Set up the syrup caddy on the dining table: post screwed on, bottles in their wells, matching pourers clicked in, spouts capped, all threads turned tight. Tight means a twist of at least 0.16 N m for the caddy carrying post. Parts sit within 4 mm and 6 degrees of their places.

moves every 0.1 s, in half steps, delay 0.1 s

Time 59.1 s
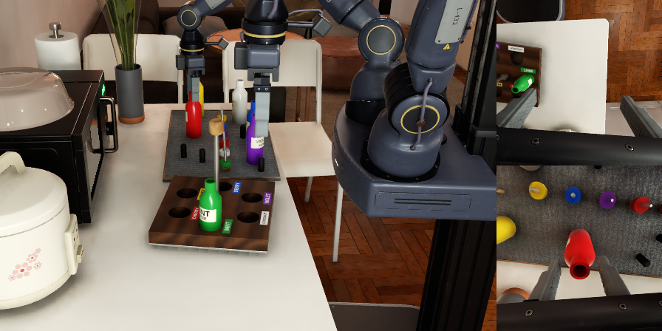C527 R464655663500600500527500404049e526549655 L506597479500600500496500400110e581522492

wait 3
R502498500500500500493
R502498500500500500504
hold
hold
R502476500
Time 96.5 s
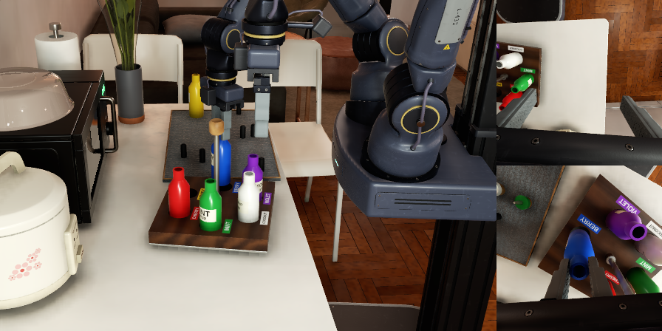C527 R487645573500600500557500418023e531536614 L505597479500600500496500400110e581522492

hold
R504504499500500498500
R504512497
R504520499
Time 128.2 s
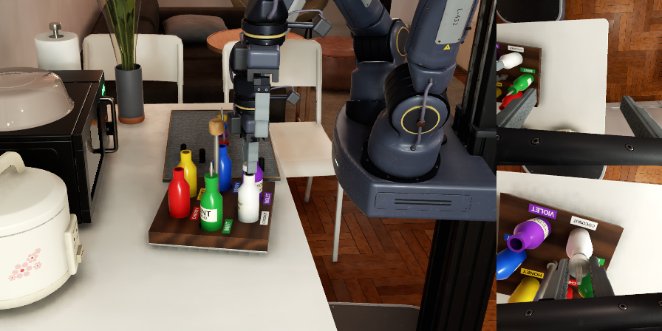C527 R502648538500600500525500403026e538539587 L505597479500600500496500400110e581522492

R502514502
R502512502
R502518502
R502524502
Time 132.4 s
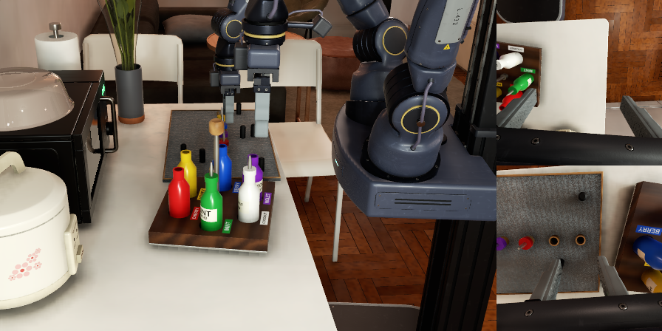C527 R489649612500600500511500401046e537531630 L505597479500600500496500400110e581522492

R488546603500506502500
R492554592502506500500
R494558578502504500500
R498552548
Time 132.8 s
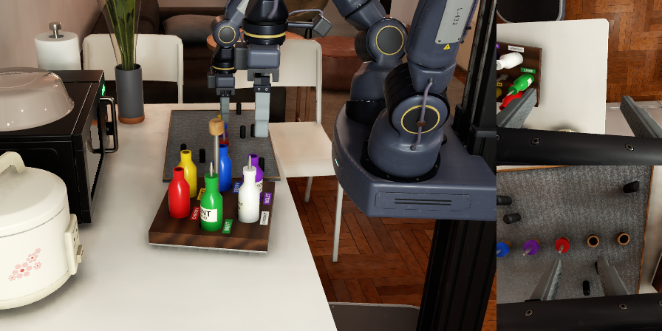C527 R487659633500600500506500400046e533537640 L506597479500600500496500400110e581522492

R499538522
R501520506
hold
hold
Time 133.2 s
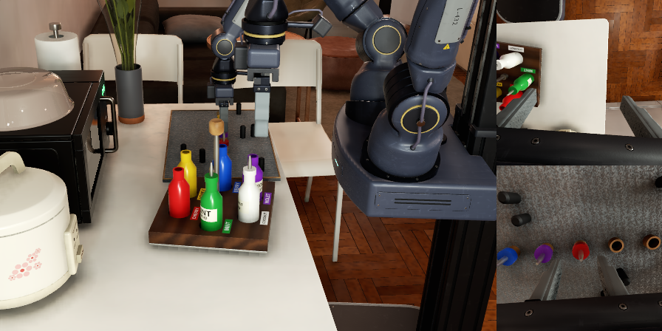C527 R486667640500600500506500400046e528542643 L505597479500600500496500400110e581522492

hold
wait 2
R500500498
hold
hold
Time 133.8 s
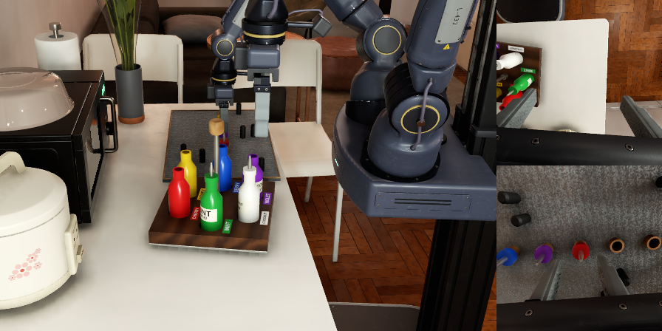C527 R486667639500600500506500400046e527542643 L505597479500600500496500400110e581522492

R502498500
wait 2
R502518498
R503540496
R504550499
R502546498
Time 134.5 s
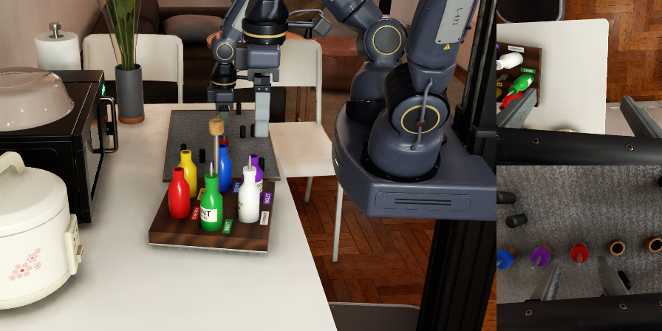C527 R486671639500600500506500400046e525544642 L506597479500600500496500400110e581522492

R502532500
R502520500500500500460
R502510500500500500460
R502504500500500500460
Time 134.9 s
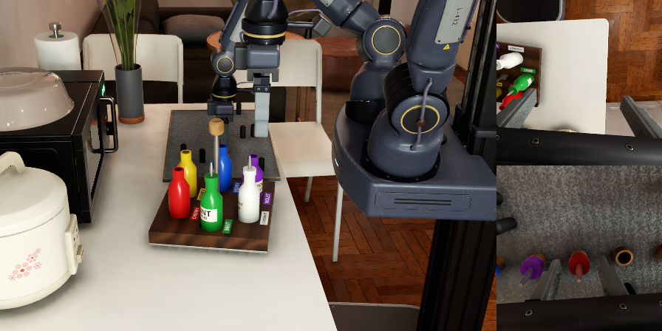C527 R486678639500600500506500400046e520550642 L505597479500600500496500400110e581522492

hold
R500500500500500500469
hold
hold
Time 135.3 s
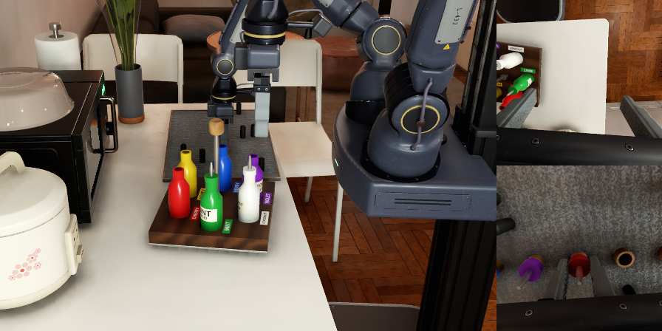C527 R486680639500600500506500400026e520550642 L505597479500600500496500400110e581522492

hold
hold
R502480500
R502458498
R500436488
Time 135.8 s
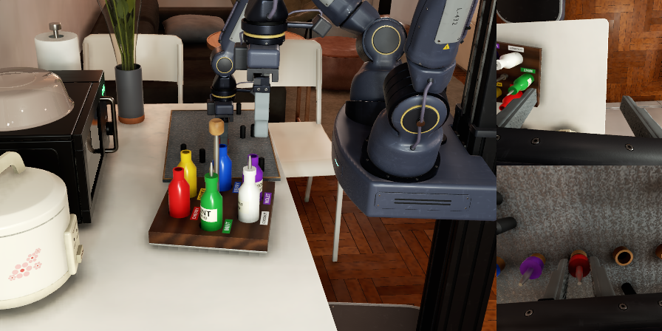C527 R486678639500600500506500400026e520549642 L505597479500600500496500400110e581522492

R496426471500502500500
R489426446500504500500
R484430423500504500500
R480438409500504500500
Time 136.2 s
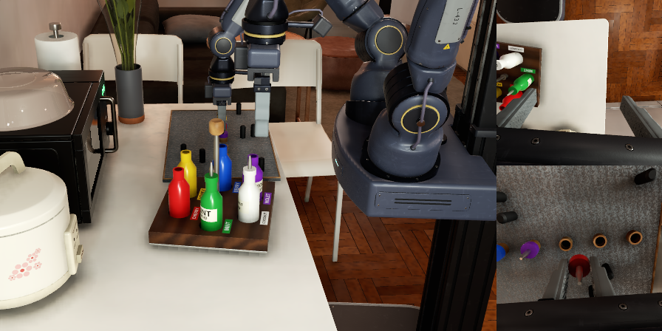C527 R484663631500600500504500400026e528540638 L506597479500600500496500400110e581522492

R479446402500506500500
R479452400498506500500
R481460403498506500500
R479462400500506500500
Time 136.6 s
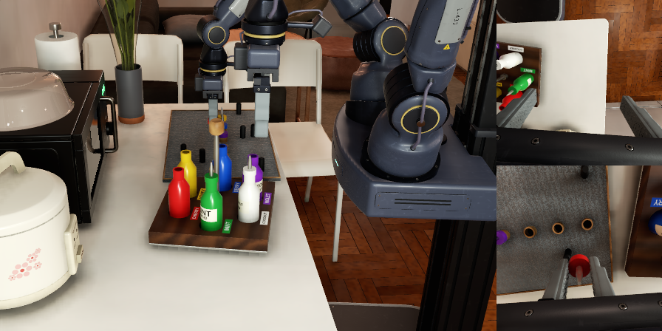C527 R480652610500600500500500400026e531536628 L505597479500600500496500400110e581522492

R477464398500504500500
R477464398500504500500
R479464400500506500500
R481460401500506502500
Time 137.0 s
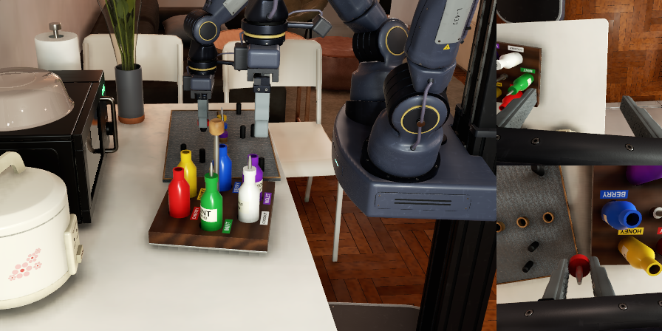C527 R475645592500600500497500400026e530536616 L505597479500600500496500400110e581522492

R481456399498506502500
R481458401498504500500
R479464402500504500500
R478474396500506500500
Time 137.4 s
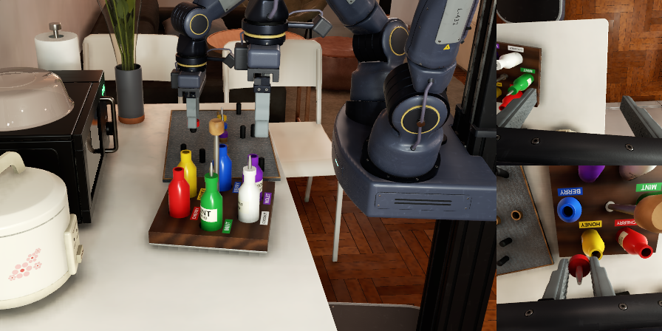C527 R470636568500600500493500400026e529539605 L506597479500600500496500400110e581522492

R480486396
R480510405500504500500
R484530423
R490538452498502502500
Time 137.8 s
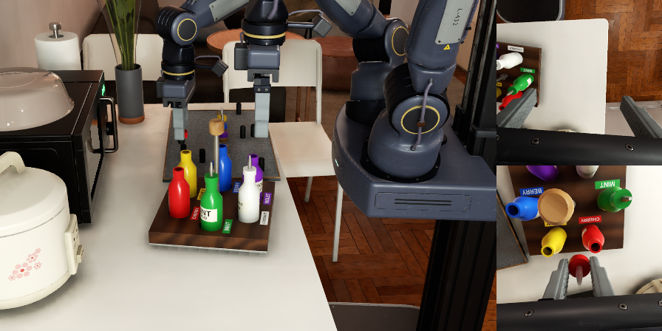C527 R466635547501600501489501401026e526548591 L505597478500600500496500400110e581522492

R497532479
R501520496
hold
hold
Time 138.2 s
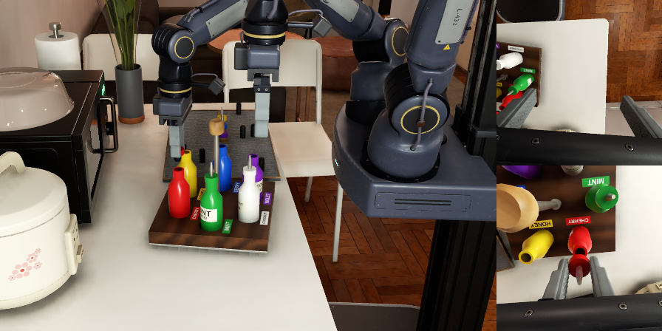C527 R465641542500600500489500401026e523554586 L505597479500600500496500400110e581522492

hold
hold
hold
R501496504
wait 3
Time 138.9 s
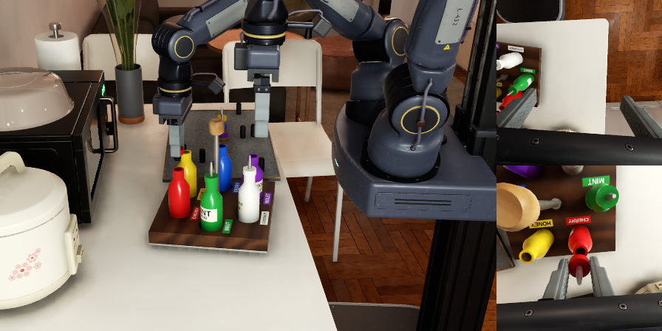C527 R464641542500600500489500401026e523554586 L505597479500600500496500400110e581522492

R504510499
R504520497
R504526499
R504526501
R504526503
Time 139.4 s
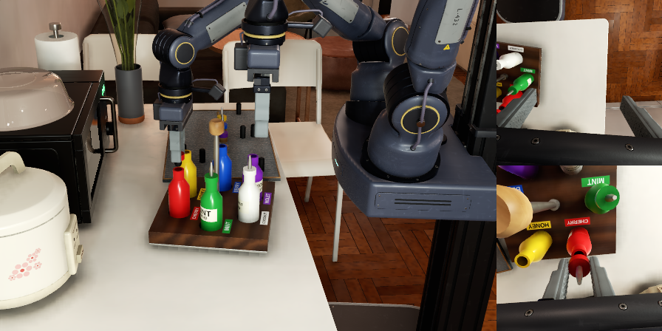C527 R465644541500600500489500401026e523555585 L505597478500600500496500400110e581522492

R502522502
R502518502
R502516502
R502516502
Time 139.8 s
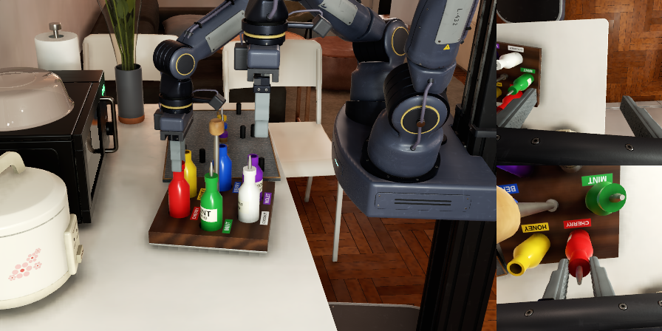C527 R465650541500600500489500401026e522557585 L505597479500600500496500400110e581522492

R502522502
R502530502
R504536503
hold
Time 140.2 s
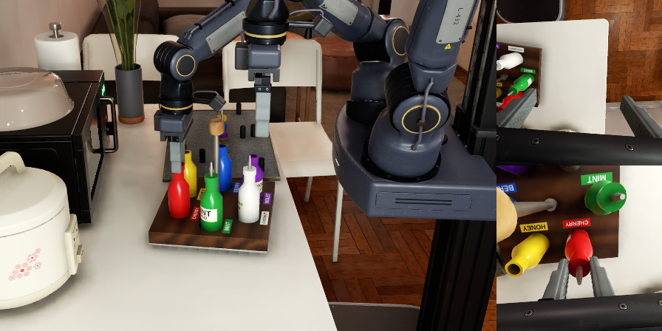C527 R465650541499600499489499401026e521558584 L506597479500600500496500400110e581522492

hold
hold
R506512503
R506494503
R504490503
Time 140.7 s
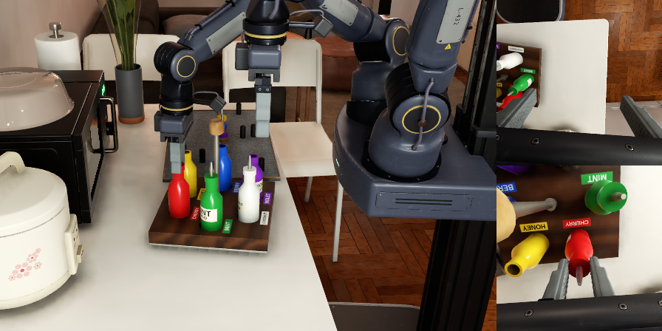C527 R465650541499600500489499401026e522558584 L506597479500600500496500400110e581522492

R504488503
hold
hold
hold
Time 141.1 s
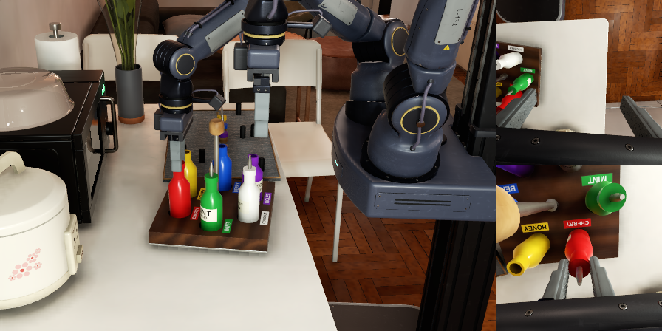C527 R465649541500600500489500401026e522557585 L505597478500600500496500400110e581522492

R502500502
R502504502500500500514
hold
hold
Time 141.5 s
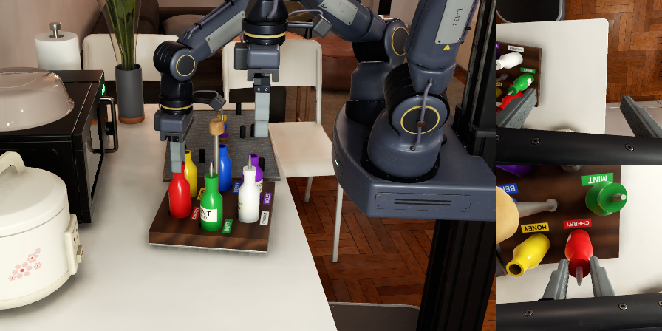C527 R465650541500600500489500401026e522557585 L505597479500600500496500400110e581522492

hold
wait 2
R502496500
R502478502
R503456504
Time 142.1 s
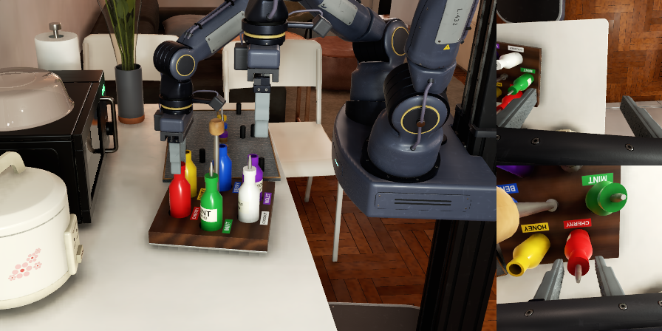C527 R465650542500600500489500401040e522557585 L505597479500600500496500400110e581522492

R504430513
R506416527500498500506
R510432560
R514456591
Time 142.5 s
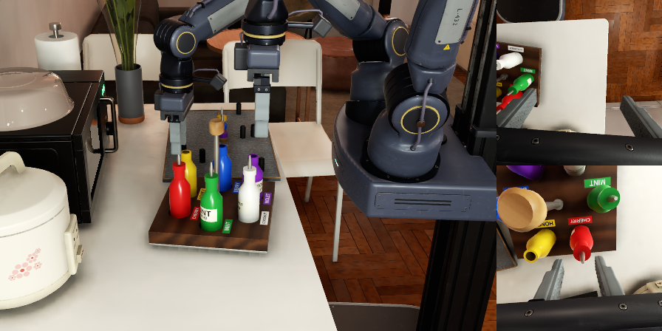C527 R465637544500600500489500401040e525551588 L505597478500600500496500400110e581522492

R518484607500498500500
R521502614
R523514614500498498500
R523520614500498498500
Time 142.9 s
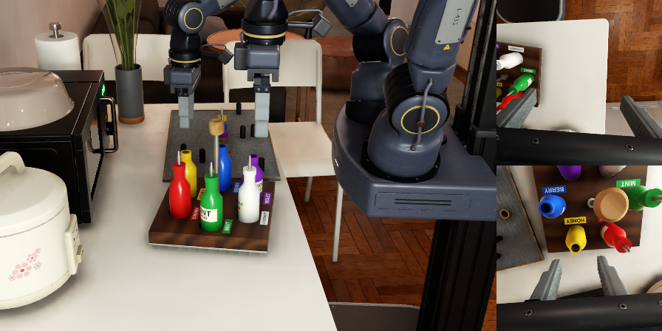C527 R468632562499600500490500400046e529540602 L505597479500600500496500400110e581522492

R523526612500498500500
R521528612
R522528610500498500500
R521530612
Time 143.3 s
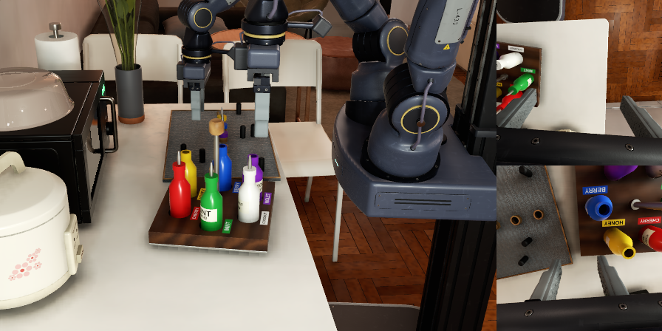C527 R473637588500600499492499400046e532535615 L505597479500600500496500400110e581522492

R521530612502498500500
R521530614502498500500
R522530610500498500500
R520532610500498500500
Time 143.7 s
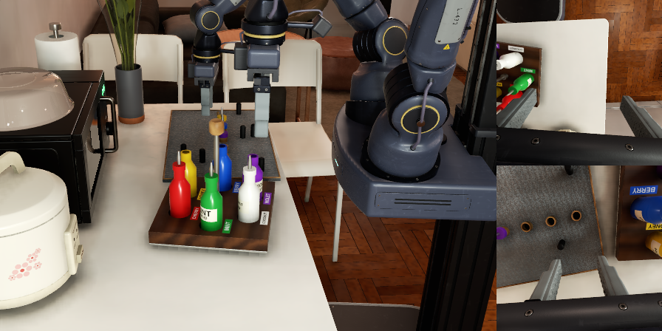C527 R477644611500600500493500400046e534533627 L505597479500600500496500400110e581522492

R520532608500498500500
R520536606500498500500
R520540606500498500500
R521546600
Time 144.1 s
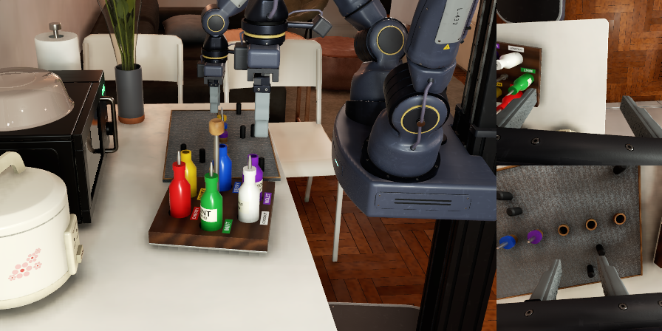C527 R481651634500600499495499400046e534535639 L505597479500600500496500400110e581522492

R518552589502498500500
R515558573
R510548544
R506536519
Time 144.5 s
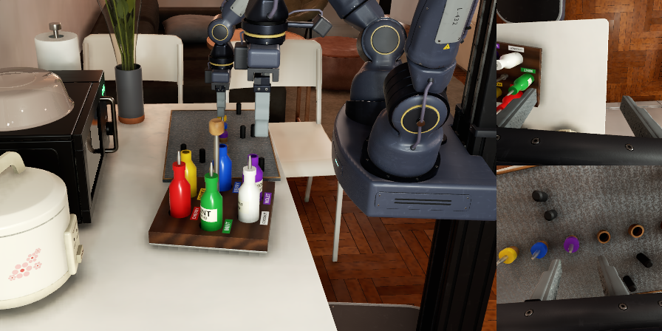C527 R484661651500600500496500400046e531541648 L506597479500600500496500400110e581522492

R501518504
hold
R502498500
hold
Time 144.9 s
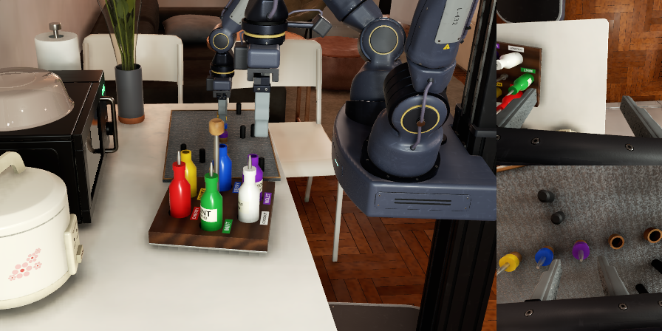C527 R485667655500600500496500400046e529544650 L505597479500600500496500400110e581522492

hold
hold
hold
R502500498
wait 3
R502518498
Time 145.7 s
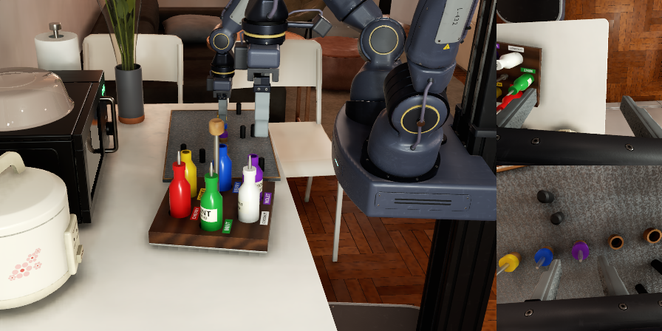C527 R485667655500600500496500400046e529544650 L505597479500600500496500400110e581522492

R503538496
R503548496
R500544498
R502534500
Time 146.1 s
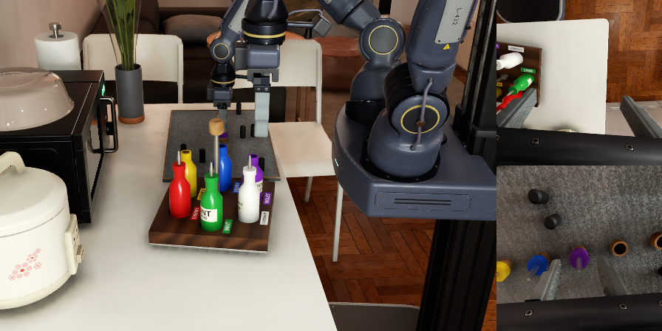C527 R485674654500600500496500400046e525548650 L505597479500600500496500400110e581522492

R502520500500500500460
R502510500500500500460
R500504500500500500460
R502502500500500500460
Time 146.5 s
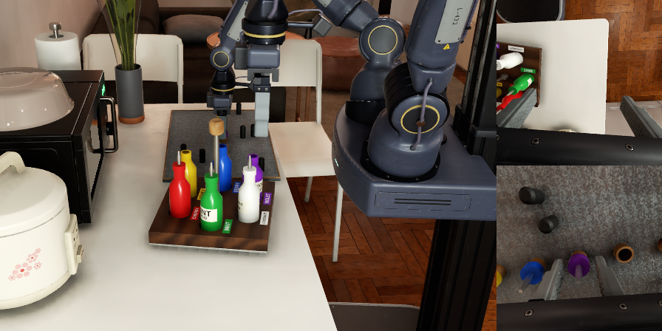C527 R485679654500600500496500400034e522551650 L505597479500600500496500400110e581522492

hold
hold
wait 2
R502480500
R502460498
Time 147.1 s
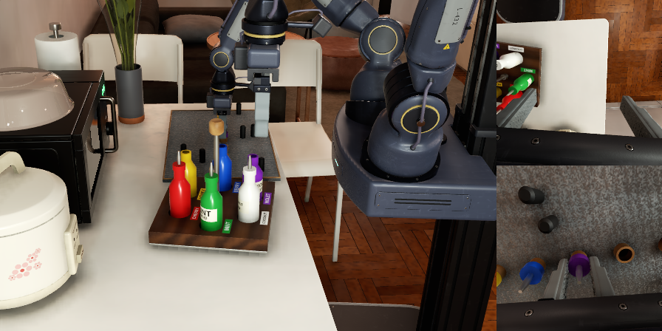C527 R485680654500600500496500400026e522552650 L505597479500600500496500400110e581522492

R504438488
R508426473500498500500
R511424449500494500500
R516430427500490500500
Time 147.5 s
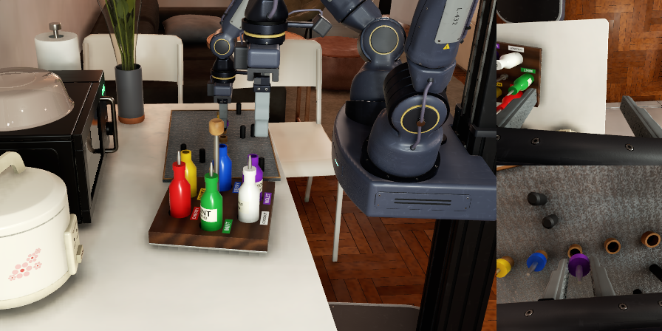C527 R486668652500600500497500400026e528543648 L505597479500600500496500400110e581522492

R520438412500490500500
R520446408498490500500
R523452402498490500500
R523456402500490500500
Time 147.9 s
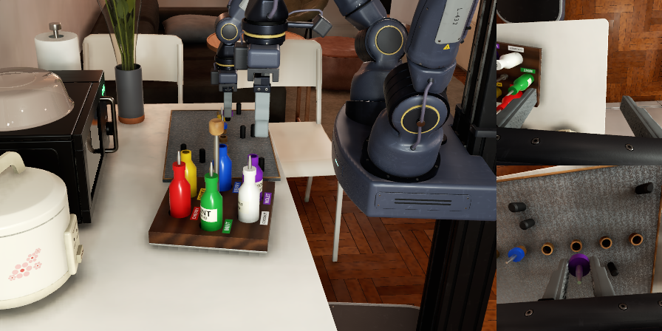C527 R489655635500600500504500400026e536534640 L506597479500600500496500400110e581522492

R523460400500490500500
R523462400500490500500
R523462402500490500500
R523458400498490500500
